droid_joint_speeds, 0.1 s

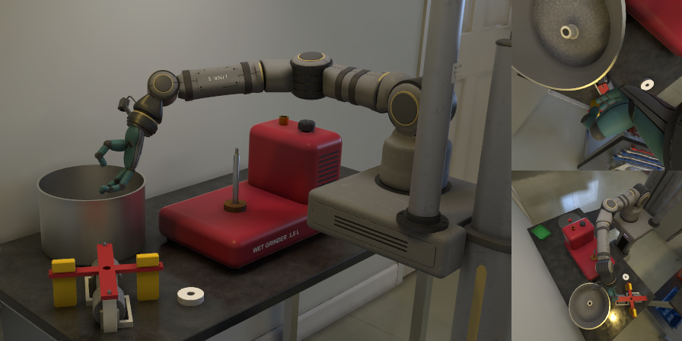R joints 4 86 81 61 129 -52 -26, 535 412 225, 18 96 -23, -30 -17 -94, 33, tips 27 36 79, 17 85 105, 3 78 105. Torso joints 587. Base. Camera -670 1234 731, 65 -69 -33, -72 -69 4

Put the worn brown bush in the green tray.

[0.00, 0.00, 0.00, 0.00, 0.00, 0.00, 0.00, 0.34, -0.018, -0.093, -0.003, 0.000, 0.000, 0.000, 0.009, -0.033, -0.126, 0.000, 0.000, 0.000, 0.00]
